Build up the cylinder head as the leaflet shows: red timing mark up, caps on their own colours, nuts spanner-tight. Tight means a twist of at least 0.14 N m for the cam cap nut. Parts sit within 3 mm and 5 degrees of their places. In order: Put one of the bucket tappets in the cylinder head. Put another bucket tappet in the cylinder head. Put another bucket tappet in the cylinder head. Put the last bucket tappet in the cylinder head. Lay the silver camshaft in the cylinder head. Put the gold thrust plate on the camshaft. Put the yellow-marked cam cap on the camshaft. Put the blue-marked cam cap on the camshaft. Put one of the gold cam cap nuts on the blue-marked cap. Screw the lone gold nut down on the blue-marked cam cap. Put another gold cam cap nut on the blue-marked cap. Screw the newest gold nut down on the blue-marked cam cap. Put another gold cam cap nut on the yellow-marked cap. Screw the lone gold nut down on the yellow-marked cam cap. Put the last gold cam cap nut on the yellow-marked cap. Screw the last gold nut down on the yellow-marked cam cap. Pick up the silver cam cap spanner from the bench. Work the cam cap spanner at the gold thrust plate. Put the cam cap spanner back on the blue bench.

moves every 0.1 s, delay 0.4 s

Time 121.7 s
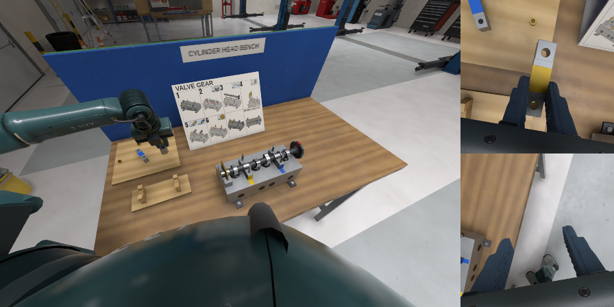C549 R618549300520595524577500436059e635539231 L438602350489594531594500533019e382546289 E510549

L553494486500499499500
L554495486500499499500
L553495486
L553494486500499500500
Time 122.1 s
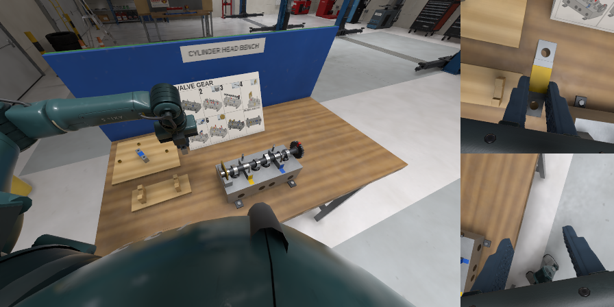C549 R618549300520595524577500436059e635539230 L460598345488594531594500535019e393546303 E510549

L553494486e552497519
L554495486e554485517
Re500501501 L552496486500499500500e553485512
L547498487
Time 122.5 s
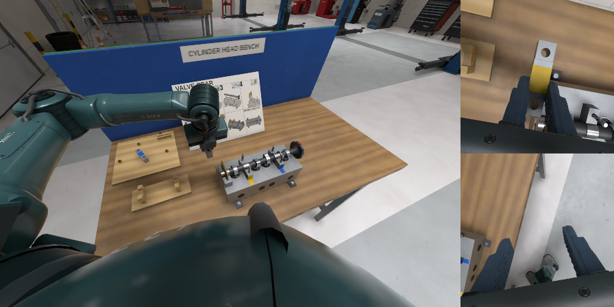C549 R618549300520595524577500436059e635539231 L482596339488594531593500536019e411548315 E510549

L541501489e542494503
L526510493e528493501
L513514497500500499500e513498500
L504511499e503501500
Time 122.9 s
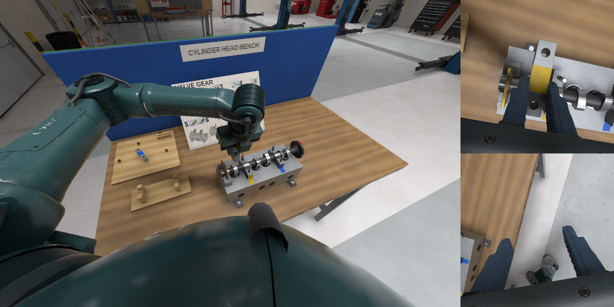C549 R618549300520595524577500436059e635539231 L504593334487594531593500537019e434544322 E510549

Le500500500
L500500500
hold
hold
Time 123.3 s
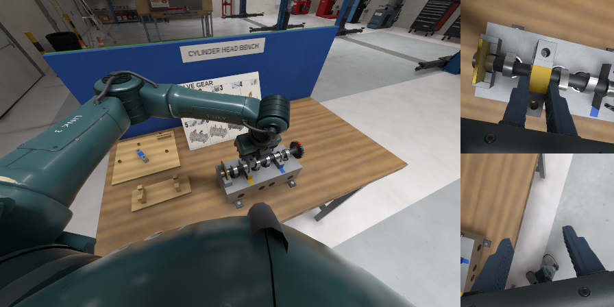C549 R618549300520595524577500436059e635539231 L514598332488594531593500538019e446542323 E510549

L500502501
L499504501501500501500
L499505501
L500506501
L500506501
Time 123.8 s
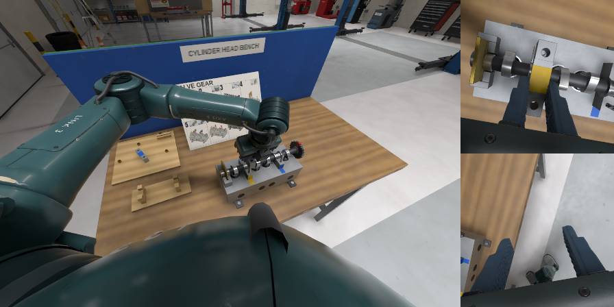C549 R618549300520595524577500436059e635539231 L514598332488594531593499537019e446542323 E510549

L500506500
L500505500
L500505500
L500505500
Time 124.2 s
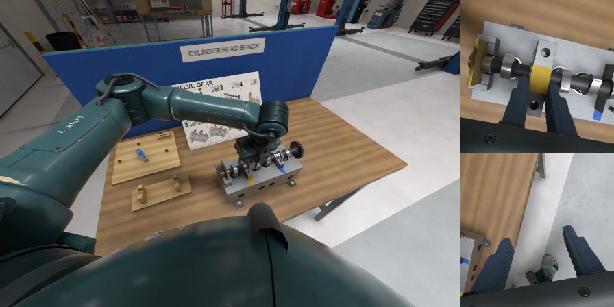C549 R618549300520595524577500436059e635539231 L514600332487594532593500537019e447543323 E510549

L500506500
L500506500
L500506500
L500506500
